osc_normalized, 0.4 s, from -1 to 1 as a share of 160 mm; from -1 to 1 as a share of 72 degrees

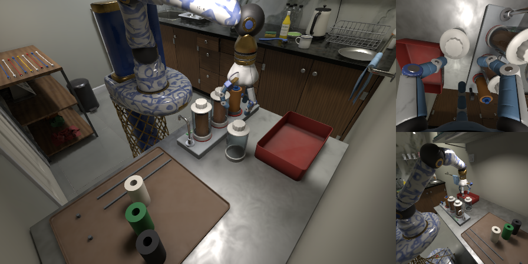R 536 26 210, 1 1 -100, -93 37 0, 65, tips 0 -41 146, 35 20 146, -35 20 147. Base. Camera 818 -453 582, -53 52 -67, 73 69 -4

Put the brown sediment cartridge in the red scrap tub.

[-0.344, 0.446, 0.113, -0.002, 0.004, -0.007, 0.07, 0.000, 0.000, 0.000, -0.002, -0.002, 0.007, 0.000, 0.000, 0.000, 0.000, 0.000, 0.000]
